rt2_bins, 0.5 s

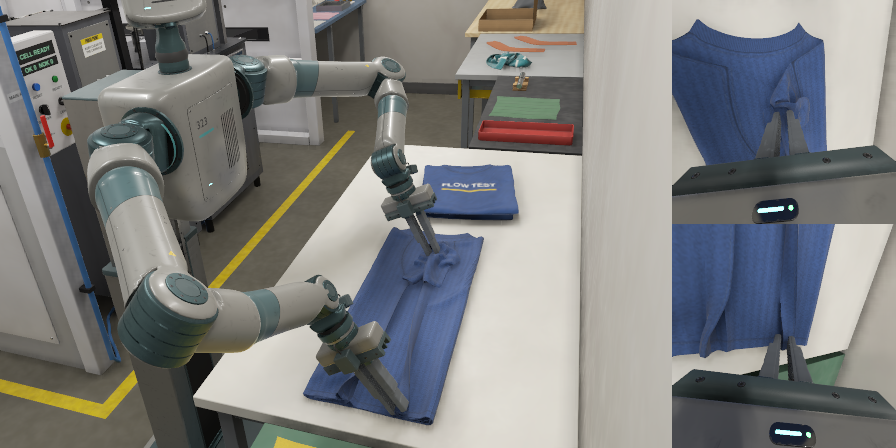R 575 -267 845, 56 0 -83, 83 0 56, 12. L 534 264 855, 42 0 -91, 91 0 42, 12. Base. Camera 795 -1055 1687, -32 81 -49, 94 33 -7

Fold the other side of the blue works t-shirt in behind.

0 117 127 133 128 148 128 210 117 128 133 128 141 128 211 128 128 128
